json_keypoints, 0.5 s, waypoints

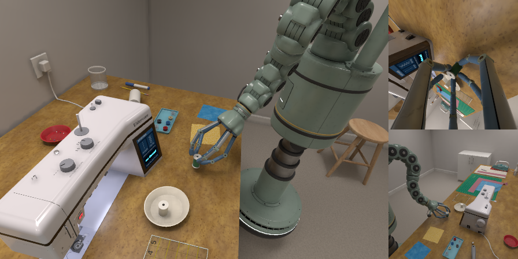R 432 371 818, 52 48 -71, -68 73 0, 25, tips 0 -17 193, 32 -10 191, 11 15 192, -12 17 193, -32 -10 191. Camera 407 896 1347, 8 -78 -62, -98 -19 11
{"arm": {"points": [369.6, 313.5, 903.3, 447.3, 354.3, 818.4, 416.4, 387.7, 818.3], "thumb": [0.0, -17.4, 192.7], "index": [31.7, -10.3, 191.2], "middle": [11.1, 15.3, 192.2], "ring": [-12.1, 16.6, 192.7], "little": [-31.9, -10.4, 191.2]}}

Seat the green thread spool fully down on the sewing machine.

{"arm": {"points": [395.7, 328.5, 1007.9, 469.0, 374.5, 923.3, 448.3, 397.2, 923.3], "thumb": [0.0, -8.2, 189.3], "index": [31.8, -10.4, 191.3], "middle": [8.0, 11.4, 190.7], "ring": [-7.7, 10.9, 190.8], "little": [-32.1, -10.5, 191.3]}}
